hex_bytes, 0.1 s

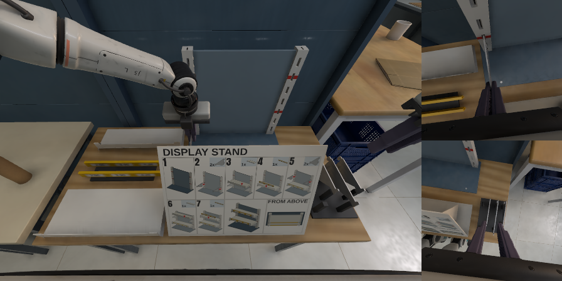R 404 313 235, 0 98 17, 100 -1 1, 28. L -67 462 389, 0 98 17, 100 0 1, 3. Base. Head 0 51. Camera 592, 0 78 63, 100 0 0

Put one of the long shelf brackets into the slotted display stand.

800800800800800800C79820802804800800800FFB800800800800800
